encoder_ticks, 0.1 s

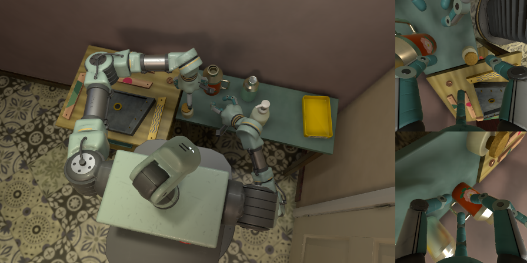R joints 5 19 -22 120 51 -74 15, 473 -75 86, 61 52 -60, 50 34 80, 42, tips 0 -29 147, 25 15 146, -25 14 146. L joints 75 21 -85 100 -141 112 -127, 468 50 156, 0 0 -100, -98 -18 0, 102, tips 0 59 147, 51 -29 146, -51 -30 147. Torso joints 351. Base. Camera -32 -98 1238, 30 8 -95, 20 -98 -1
2102,2265,1797,3414,2623,1203,2221,42,0,-29,147,25,15,146,-25,14,146,2904,2283,1077,3189,449,3322,598,102,0,59,147,51,-29,146,-51,-30,147,351,0,0,2048

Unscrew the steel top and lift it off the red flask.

2102,2265,1796,3412,2623,1205,2219,42,0,-29,147,25,15,146,-25,15,147,2948,2220,1104,3062,466,3357,641,102,0,59,147,51,-29,146,-51,-30,147,351,0,0,2048
